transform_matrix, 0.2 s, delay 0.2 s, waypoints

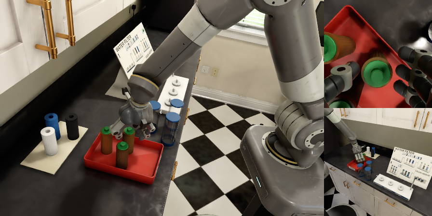R 525 -185 1014, 12 -23 -97, -88 -47 0, 55, tips 0 -41 176, 30 38 178, 0 38 179, -30 38 178. Camera 518 470 1640, -12 -79 -60, -99 4 14
matrix: 0.451 -0.884 0.122 0.525 -0.854 -0.468 -0.228 -0.185 0.258 -0.001 -0.966 1.014; gripper: 0.055; thumb: 0.000 -0.041 0.176; index: 0.030 0.038 0.178; middle: 0.000 0.038 0.179; ring: -0.030 0.038 0.178

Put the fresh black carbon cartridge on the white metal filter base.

matrix: 0.451 -0.884 0.122 0.525 -0.854 -0.468 -0.228 -0.185 0.258 -0.001 -0.966 1.048; gripper: 0.057; thumb: 0.000 -0.042 0.176; index: 0.030 0.039 0.178; middle: 0.000 0.039 0.178; ring: -0.030 0.039 0.178
